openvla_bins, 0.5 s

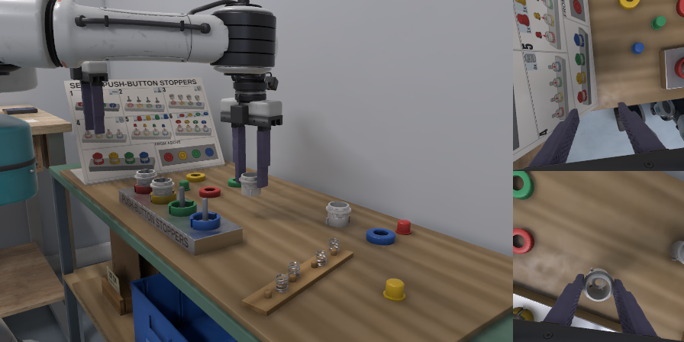R -11 16 958, 1 97 25, 76 16 -63, 50. L -418 -113 1171, -1 97 24, 59 20 -78, 67. Base. Camera 344, 0 -97 -25

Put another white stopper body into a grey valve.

81 96 96 127 199 146 75 128 128 128 128 128 128 133 128 128 128
